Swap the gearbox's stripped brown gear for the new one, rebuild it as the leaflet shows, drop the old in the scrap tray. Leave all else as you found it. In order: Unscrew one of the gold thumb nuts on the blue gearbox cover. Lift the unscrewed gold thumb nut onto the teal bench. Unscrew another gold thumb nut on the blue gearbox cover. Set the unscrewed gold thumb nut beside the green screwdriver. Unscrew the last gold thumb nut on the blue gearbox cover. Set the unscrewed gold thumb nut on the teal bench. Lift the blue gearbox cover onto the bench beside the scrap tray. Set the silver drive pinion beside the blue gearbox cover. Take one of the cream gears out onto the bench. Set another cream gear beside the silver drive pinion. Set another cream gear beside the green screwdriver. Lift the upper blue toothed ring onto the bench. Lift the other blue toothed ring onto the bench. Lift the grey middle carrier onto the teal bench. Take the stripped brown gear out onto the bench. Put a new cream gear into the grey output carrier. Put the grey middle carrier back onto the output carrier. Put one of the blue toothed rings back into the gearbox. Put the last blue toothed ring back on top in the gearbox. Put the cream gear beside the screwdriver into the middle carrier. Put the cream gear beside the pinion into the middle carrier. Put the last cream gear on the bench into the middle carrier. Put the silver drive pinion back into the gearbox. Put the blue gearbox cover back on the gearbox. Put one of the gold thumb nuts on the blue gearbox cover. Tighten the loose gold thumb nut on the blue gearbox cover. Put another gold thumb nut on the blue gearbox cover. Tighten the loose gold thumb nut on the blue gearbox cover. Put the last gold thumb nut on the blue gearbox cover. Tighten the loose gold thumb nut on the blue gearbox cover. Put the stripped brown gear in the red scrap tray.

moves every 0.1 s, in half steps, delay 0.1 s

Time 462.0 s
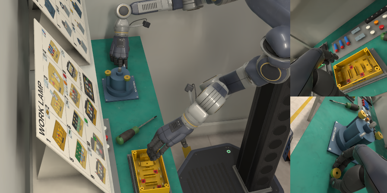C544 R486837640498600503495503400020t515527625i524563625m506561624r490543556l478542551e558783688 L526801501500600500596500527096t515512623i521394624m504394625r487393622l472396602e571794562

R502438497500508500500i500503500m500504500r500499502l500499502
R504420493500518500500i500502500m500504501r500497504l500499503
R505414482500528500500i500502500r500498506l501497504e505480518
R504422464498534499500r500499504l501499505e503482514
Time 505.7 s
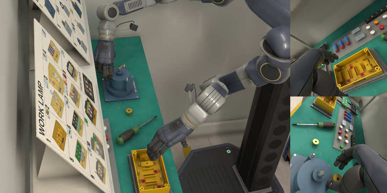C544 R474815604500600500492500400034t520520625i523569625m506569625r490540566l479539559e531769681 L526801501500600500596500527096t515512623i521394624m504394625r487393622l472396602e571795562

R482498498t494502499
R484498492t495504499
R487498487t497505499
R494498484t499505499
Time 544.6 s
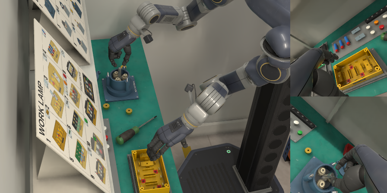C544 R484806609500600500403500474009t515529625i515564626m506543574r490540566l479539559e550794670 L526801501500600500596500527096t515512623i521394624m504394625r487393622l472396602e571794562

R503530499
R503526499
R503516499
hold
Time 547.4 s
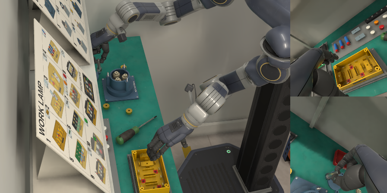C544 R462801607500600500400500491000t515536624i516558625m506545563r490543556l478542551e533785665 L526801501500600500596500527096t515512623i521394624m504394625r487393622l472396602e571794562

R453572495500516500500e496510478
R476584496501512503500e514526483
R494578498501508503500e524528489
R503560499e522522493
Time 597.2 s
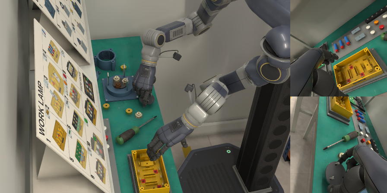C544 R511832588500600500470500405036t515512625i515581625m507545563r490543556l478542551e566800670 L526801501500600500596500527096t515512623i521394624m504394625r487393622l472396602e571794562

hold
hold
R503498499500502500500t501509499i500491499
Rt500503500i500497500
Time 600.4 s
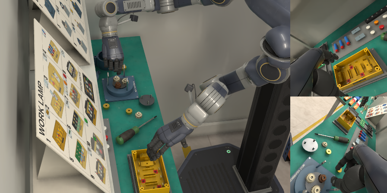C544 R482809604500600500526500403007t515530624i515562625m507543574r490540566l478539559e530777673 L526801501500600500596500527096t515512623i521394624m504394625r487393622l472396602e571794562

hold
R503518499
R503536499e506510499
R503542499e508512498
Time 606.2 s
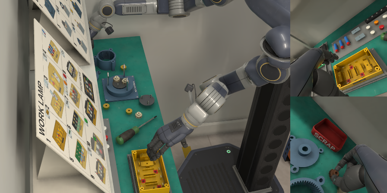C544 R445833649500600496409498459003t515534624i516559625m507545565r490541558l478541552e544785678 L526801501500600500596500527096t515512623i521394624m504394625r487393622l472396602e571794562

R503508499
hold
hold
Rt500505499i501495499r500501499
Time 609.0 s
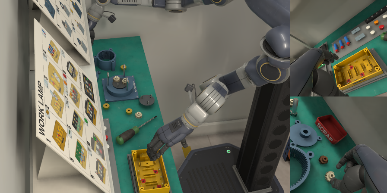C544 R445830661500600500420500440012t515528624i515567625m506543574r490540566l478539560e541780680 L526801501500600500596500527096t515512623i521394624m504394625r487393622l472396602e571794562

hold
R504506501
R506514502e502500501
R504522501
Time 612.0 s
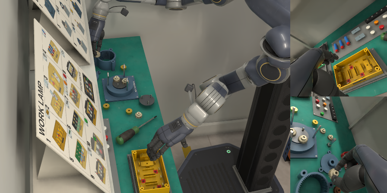C544 R460816638500600500460500408004t515534624i516559625m507545565r490541558l478542552e541779681 L526801501500600500596500527096t515512623i521394624m504394625r487393622l472396602e571794562

R544492433498464499500
R544492433500464500500
R543492432500466500500
R544492431500466500500
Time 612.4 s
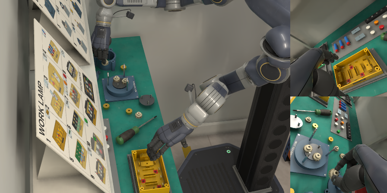C544 R470815624499600500486500401004t515534624i516559625m507545565r490541558l478542552e539779679 L526801501500600500596500527096t515512623i521394624m504394625r487393622l472396602e571794562

R543496432500464500500e476496482
R540504440500466500500e476496482
R535516447500470500500e479500477
R527524460498476499500
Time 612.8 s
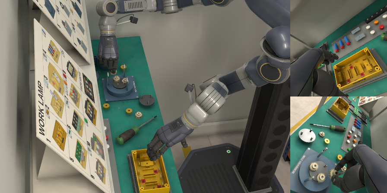C544 R477814611499600500510500400004t515534624i516559625m507545565r490541558l478542552e534779675 L526801501500600500596500527096t515512623i521394624m504394625r487393622l472396602e571795562

R514526478498484499500
R507520493500492500500
R504508498
hold
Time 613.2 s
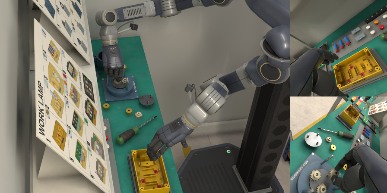C544 R482820604500600500525500403004t515534624i516559625m507545565r490541558l478542552e533780672 L526801501500600500596500527096t515512623i521394624m504394625r487393622l472396602e571794562

R503498499500500500500
hold
R502502501498500499500
R502508501497500498500
R502514501497500498500
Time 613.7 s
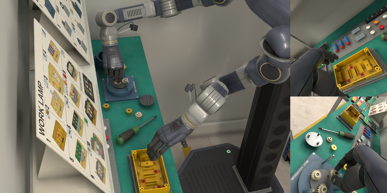C544 R482821604500600499526499403004t515534624i516559625m507545565r490541558l478542552e533781672 L526801501500600500596500527096t515512623i521394624m504394625r487393622l472396602e571794562

R502516501t501506499i500494498r499501499
R503518499
R503520499
R501518498
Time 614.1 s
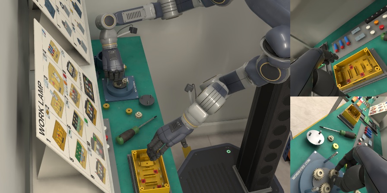C544 R482825604501600498526498403003t515534624i516559625m507545565r490542557l478542552e534782671 L526801501500600500596500527096t515512623i521394624m504394625r487393622l472396602e571794562

hold
hold
hold
R503498499500502500500t500503499i500497499
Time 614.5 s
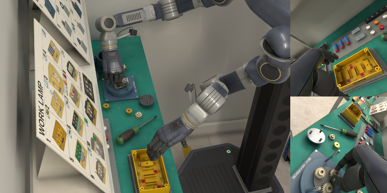C544 R482826604501600498526498403003t515534624i516559625m507545565r490542557l478542552e535783671 L526801501500600500596500527096t515512623i521394624m504394625r487393622l472396602e571794562

Rt499500500i500499500
R503496499t500498500i500502500
R503494499500498500500t500497500i499503500
R503486499t501497500i500503500
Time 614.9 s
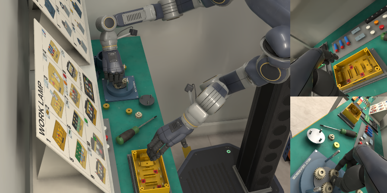C544 R482826604501600498525498403005t515533624i516560625m507545565r490542557l478542552e535783671 L526801501500600500596500527096t515512623i521394624m504394625r487393622l472396602e571794562

R501478498
R501474498t500498500i500502500m500500502r500499504l500500502
R503474499m500499507l500498505
Ri500502500l500499504
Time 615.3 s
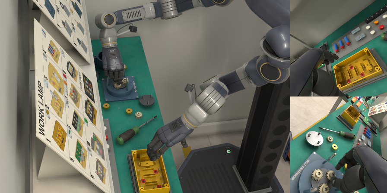C544 R482823604501600498526497403009t516530624i516563625m507545565r490542558l478542552e534782671 L526801501500600500596500527096t515512623i521394624m504394625r487393622l472396602e571794562

Rm499501504r501498504
R501498498m499500502l500500502
Rm500500502r500499503
R503498499r500500502
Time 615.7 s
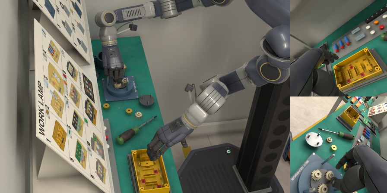C544 R482821604502600498526498403011t515529624i516565625m506544572r491539563l478540557e533781671 L526801501500600500596500527096t515512623i521394624m504394625r487393622l472396602e571794562

Ri499500500m500500502r500501502l501499502
R503492499t500491500i499509500
R503480499500504500500t500482500i500517500
R511464495500510500500t500477500i500523500e499490512
R522450488502518501500e505492518
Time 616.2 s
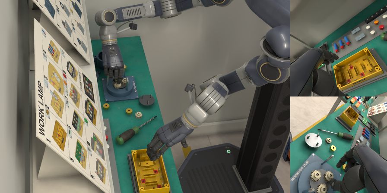C544 R482819604502600498525497403022t515522624i515573625m506544574r491540566l479539559e533781672 L526801501500600500596500527096t515512623i521394624m504394625r487393622l472396602e571794562

R540458479502524501500
R560486468502532501500i500502500
R568512463502534501500
R568526463502532501500
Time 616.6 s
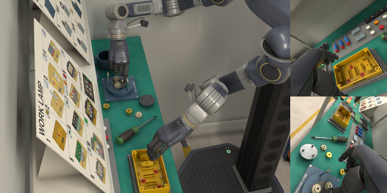C544 R490812600501600499507499400047t515505624i515589625m506544574r491540566l479539559e539783675 L526801501500600500596500527096t515512623i521394624m504394625r487393622l472396602e571795562

R561530466500528500500
R553530471500524500500
R548530474502522501500e549530487
R545532475503520499500
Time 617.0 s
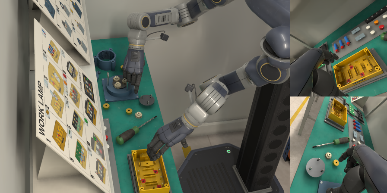C544 R502817593500600499487499401047t515504624i515589625m506544574r491540566l479539559e552793673 L526801501500600500596500527096t515512623i521394624m504394625r487393622l472396602e571795562

R538532479500518500500
R526528486500514500500
R514520493
R507508497500502500500
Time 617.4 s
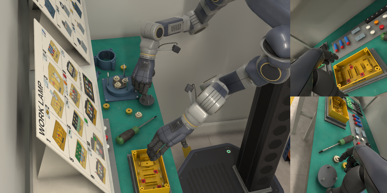C544 R511825589500600500471500404047t515504624i515589625m506544574r491540566l479539559e562799670 L526801501500600500596500527096t515512623i521394624m504394625r487393622l472396602e571794562

hold
R503500499
hold
R503506499
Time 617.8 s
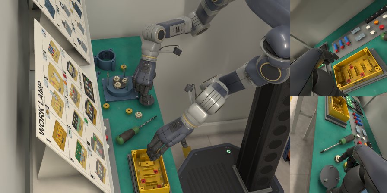C544 R511826588500600500471500404047t515504624i515589625m506544574r491540566l479539559e563800669 L526801501500600500596500527096t515512623i521394624m504394625r487393622l472396602e571794562

R502520501500502500500
R502530501
R502534501500502500500
R502526501
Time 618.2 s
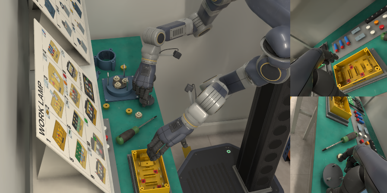C544 R511831588500600500470500405047t515504624i515589625m506544574r491540566l479539559e566800669 L526801501500600500596500527096t515512623i521394624m504394625r487393622l472396602e571794562

R501512498
hold
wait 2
Rt500506500i500495500
hold
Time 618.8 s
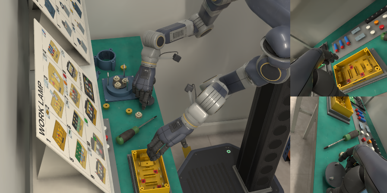C544 R511834588500600500469500405047t515504624i515589625m506544574r491540566l479539559e567801669 L526801501500600500596500527096t515512623i521394624m504394625r487393622l472396602e571794562

Ri500495500
Rt500505500i500495500
Rt500499500i500495500
Rt500499500i500495500
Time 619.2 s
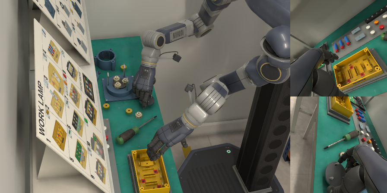C544 R511834588500600500469500405039t515510624i515583625m506544574r491540566l479539559e567801669 L526801501500600500596500527096t515512623i521394624m504394625r487393622l472396602e571794562

Rt500503500i500498500
Rt500508500i500494500m500499499r500500499l500500499
Rt500512499i501490499m500500497r500500497l500500497
Rt500512499i501489499l501500497
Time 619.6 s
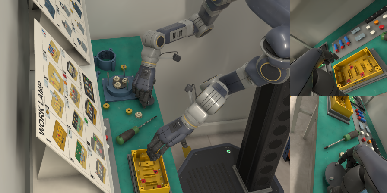C544 R511834588500600500469500405038t515510624i515581626m506544574r491540566l479539559e567801669 L526801500500600500596500527096t515512623i521394624m504394625r487393622l472396602e571794562

R502496501t500513499i501488498m500500497r500500497
R502488501m500500497r500500497l501501498
R502478501t501512499m500500497l500500498
R502472501500502500500i501488499m500500497r499500497l500500498
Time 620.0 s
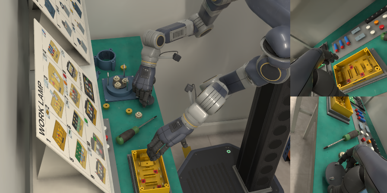C544 R511833588500600500469500405036t515511624i515580625m506544570r491540562l479539556e567801669 L526801501500600500596500527096t515512623i521394624m504394625r487393622l472396602e571794562

R495458504502508501500m500500497r499500497l500500498
R485440512502512501500
R473430523500518500500m500500497r500501498l500501498
R460428531500522500500
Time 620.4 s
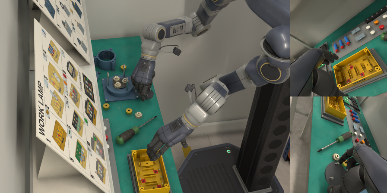C544 R509824590500600500464500407036t515511624i515580625m506544566r490540559l479540553e563800669 L526801501500600500596500527096t515512623i521394624m504394625r487393622l472396602e571794562

R450430539500526500500
R445432543500528500500m500501498r500501499l500501499
R440434547500530500500e453464524
R437438547500532500500e455462525
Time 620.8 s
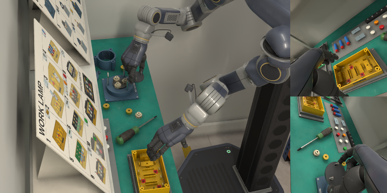C544 R500810597500600500450500414036t515511624i515580625m506544564r490541558l479541552e554795672 L526801501500600500596500527096t515512623i521394624m504394625r487393622l472396602e571794562

R443468546500532500500r500501499e474478514
R454516537502530501500e506504502
R469554525502524501500
R489572509499516502500
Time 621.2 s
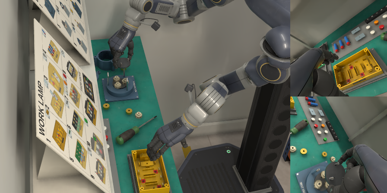C544 R487802607501600500431500428037t515511624i515580625m506545563r490542557l478541551e549791675 L526801501500600500596500527096t515512623i521394624m504394625r487393622l472396602e571795562

R500566500499510502500
R504548498
R503528499502502501500
hold
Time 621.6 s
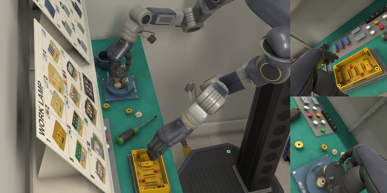C544 R484817609500600500423500436037t515511624i515580625m506545563r490542556l478542551e558798671 L526801501500600500596500527096t515512623i521394624m504394625r487393622l472396602e571794562

hold
hold
R501510498
R500524500500502500500
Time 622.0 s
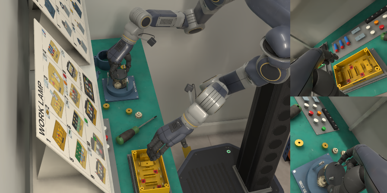C544 R484818609500600500423500436037t515511624i515580625m506545563r490542556l478542551e559798670 L526801501500600500596500527096t515512623i521394624m504394625r487393622l472396602e571794562

R500524500
R502518501
R503512499
R504508498e503500502
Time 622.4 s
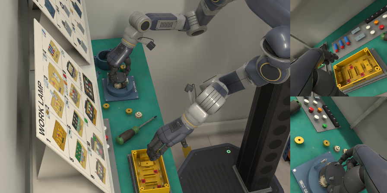C544 R484823609500600500422500437037t515511624i515580625m506545563r490542556l478542551e562800668 L526801501500600500596500527096t515512623i521394624m504394625r487393622l472396602e571794562

R503504499
hold
hold
R501498498500502500500t501509499i501491499r500501500
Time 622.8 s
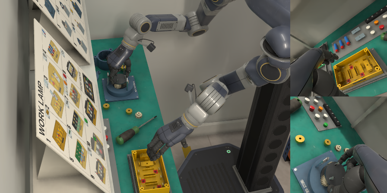C544 R484825609500600500422500437037t515511624i515580625m506545563r490542556l478542551e562800669 L526801501500600500596500527096t515512623i521394624m504394625r487393622l472396602e571794562

Rt500503500i500497500
R503498499t500499500i500501500r500499500
R503494499t500498500i500502500r500499500
R503480499500498500500t500497500i500503500
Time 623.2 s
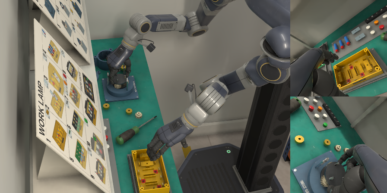C544 R484825609500600500422500438038t515510624i515581625m506545563r490543556l478542551e562800668 L526801501500600500596500527096t515512623i521394624m504394625r487393622l472396602e571794562

R502464501t500496500i500504500
R502440501t500489500i500512500m500499505r500500503l500499501
R499424509t500486500i500516500m500499506r500499504l500498505
R490432534m500500506r500499508l500499504
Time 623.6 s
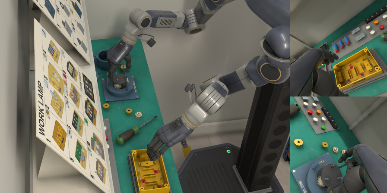C544 R484819609500600500422500437043t515507624i515585625m506545563r490542556l478541551e558798670 L526801501500600500596500527096t515512623i521394624m504394625r487393622l472396602e571794562

R477454559m500500506l500499503e484468535
R470492578m500500505l500500502e506480530
R469526587500498500500m500499504r500500502e523496520
R469542587l501500502e526502512
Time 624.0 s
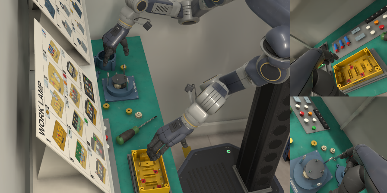C544 R479808621500600500422500437064t515493624i515600625m506544572r490541565l478540556e555792677 L526801501500600500596500527096t515512623i521394624m504394625r487393622l472396602e571794562

R468544584m500500501e519500511
R472542578l500500502e512498508
R476536568l500500502e506496509
R482526548
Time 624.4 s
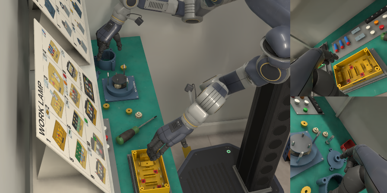C544 R472818639501600500423500436063t515493624i515600625m506544574r491540566l479540558e559792679 L526801501500600500596500527096t515512623i521394624m504394625r487393622l472396602e571795562

R489514531
R497506515
R501500506
hold
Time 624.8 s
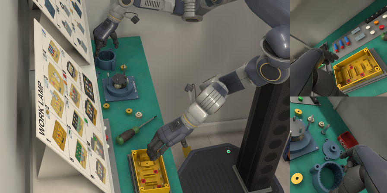C544 R468822647500600500423500436064t515493624i515600625m506544574r491540566l478540559e559791680 L526801501500600500596500527096t515512623i521394624m504394625r487393622l472396602e571795562

R501498498
R501500498
R503512499
R504524498
R504532498
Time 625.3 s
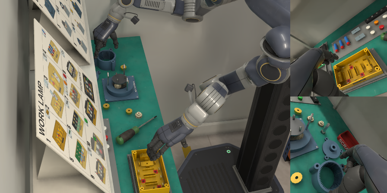C544 R468823647500600500423500436064t515493624i515600625m506544574r491540566l478540559e560792680 L526801501500600500596500527096t515512623i521394624m504394625r487393622l472396602e571795562

R504532498
R503518499
hold
hold
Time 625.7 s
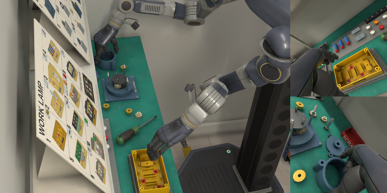C544 R469829647500600500423500436064t515493624i515600625m506544574r491540566l478540559e561794678 L526801501500600500596500527096t515512623i521394624m504394625r487393622l472396602e571795562

hold
R501498498t500506500i500495500
hold
Rt500505500i500495500
Rt500505500i500496500
Rt500506500i500495500
Rt500503500i500495500
Rt500504501i500497501
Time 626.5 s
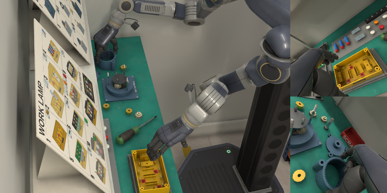C544 R469829647500600500423500436053t515500624i515593625m506544574r491540566l478540559e561794678 L526801501500600500596500527096t515512623i521394624m504394625r487393622l472396602e571795562

Rt500512501i501489501m500500498r500500498l501500498
Rt500520501i501482501m500500497r500500497
Rt500521500i501481500m500500497l501500497
R503494499i501481500m500500497r499500497
R503488499m500500497r499500497l500500498
R501476498t501520500m500500497l500500498
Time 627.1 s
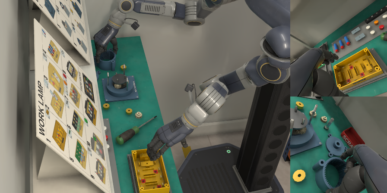C544 R469829647500600500423500436050t515502625i515591626m506544571r490540562l479540557e561794678 L526801501500600500596500527096t515512623i521394624m504394625r487393622l472396602e571795562

R502466497m500500497r500500497l500500498
R506450487
R512430474m500500497r500501497l500501498e486480517
R520426456e483480515
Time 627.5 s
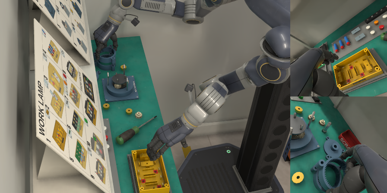C544 R469824647500600500423500437050t515502625i515591626m506544567r490540560l479540554e560792679 L526801501500600500596500527096t515512623i521394624m504394625r487393622l472396602e571795562

R529438431m500500497r500501498l500501498e484492502
R536454413e484502492
R538468410e483506486
R534478417m500501499r500501499l500501499e484506484
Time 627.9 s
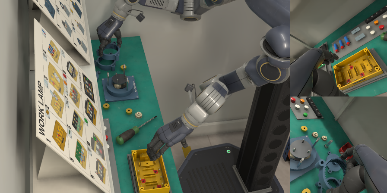C544 R474810633500600500423500436050t515502625i515591626m506544564r490541557l478541552e557790680 L526801501500600500596500527096t515512623i521394624m504394625r487393622l472396602e571795562

R529484431e483504486
R525488440e483504486
R525492444t502519500r500502499e484504484
R522498449e488504485
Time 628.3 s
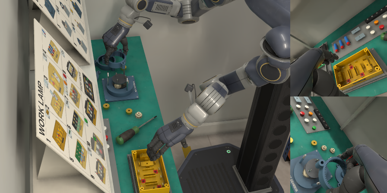C544 R481806617500600500423500436051t515502625i515591626m506545563r490542556l478542551e553792677 L526801501500600500596500527096t515512623i521394624m504394625r487393622l472396602e571795562

R518508462e496508488
R510510478
R506504492
hold
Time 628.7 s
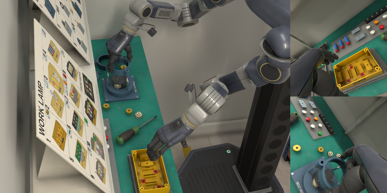C544 R484808609500600500423500436051t516502625i515591626m506545563r490543555l478542551e552793674 L526801501500600500596500527096t515512623i521394624m504394625r487393622l472396602e571795562

hold
hold
R502504501500498500500
R502510501
